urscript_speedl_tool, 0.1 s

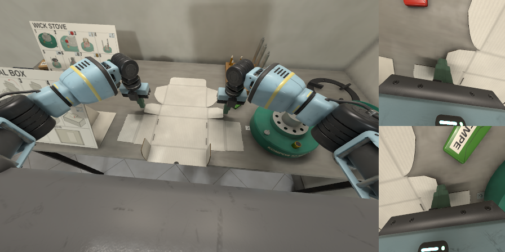R 172 497 397, 0 100 0, 100 0 -10, 0. L -230 496 433, 0 100 1, 100 1 -9, 0. Base. Head 5 58. Camera 534, 0 85 53, 100 0 0

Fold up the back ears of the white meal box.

speedl(in_tool([-0.001, -0.009, 0.058, 0.00, 0.00, 0.00]), a=5) # right
rq_move(255) # right
speedl(in_tool([0.002, 0.009, 0.061, 0.00, 0.00, 0.00]), a=5) # left
rq_move(255) # left
set_base([0.000, 0.000, 0.00])
set_head([0.00, 0.00])
